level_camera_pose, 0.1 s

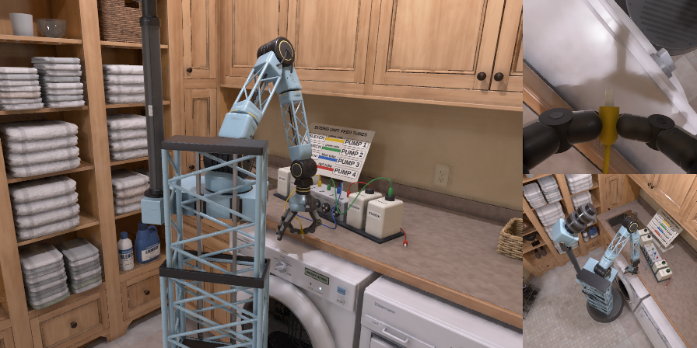R 186 675 1503, 2 100 -5, -100 2 -4, 11, tips 0 -19 157, 30 95 177, 0 15 159, -30 96 176. Base. Camera 1669, 1 27 96, 100 -2 0
R547669626502600495400502496011t500500500i500500500m500500500r500500500 B500500500

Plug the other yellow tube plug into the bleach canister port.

R554658629506600503400506500000t500513492m500477486
